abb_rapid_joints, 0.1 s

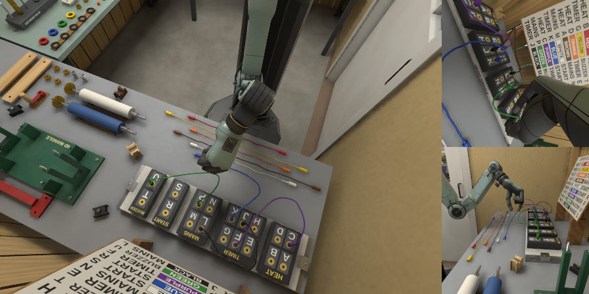R joints -24 17 125 -29 -104 -23, 576 98 169, 11 -52 -85, 94 32 -8, 11, tips 19 35 149, 21 78 150, 8 52 89, -14 48 80. Torso joints 606. Base. Camera 789 249 852, -36 -19 -91, -50 86 2
MoveAbsJ [-24.3,16.6,124.7,-29.2,-104.5,-23.4], vmax, fine, tool0;
g_MoveTo 11.3;
Set_thumb [19.4,34.6,148.6];
Set_index [20.5,77.7,149.9];
Set_middle [8.3,52.2,89.1];
Set_ring [-13.5,48.3,79.5];
Set_torso [605.6];
Set_base [0.0,0.0,0.0];

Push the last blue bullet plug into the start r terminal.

MoveAbsJ [-28.7,9.0,122.5,-40.1,-95.8,-19.9], vmax, fine, tool0;
g_MoveTo 11.2;
Set_thumb [19.1,34.8,148.4];
Set_index [20.4,77.5,149.8];
Set_middle [8.2,52.4,88.9];
Set_ring [-13.6,48.3,79.6];
